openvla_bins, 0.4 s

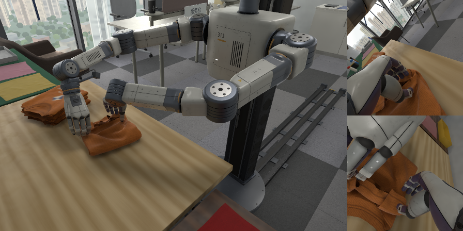R -343 47 917, -12 79 60, 52 56 -64, 34, tips 15 23 124, 21 71 125, 4 71 125, -13 71 122, -28 74 109. L -215 -3 967, -7 73 68, 38 65 -66, 31, tips 15 -24 124, 21 -70 125, 4 -71 125, -13 -72 122, -28 -74 109. Base. Camera 1387, 0 -84 -55

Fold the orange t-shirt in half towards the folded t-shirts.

127 129 131 130 128 129 30 129 143 125 128 120 126 129 124 127 128 124 128 128 124 128 126 129 131 131 127 129 31 129 113 125 128 135 126 128 131 127 128 133 128 128 133 128 128 128 128
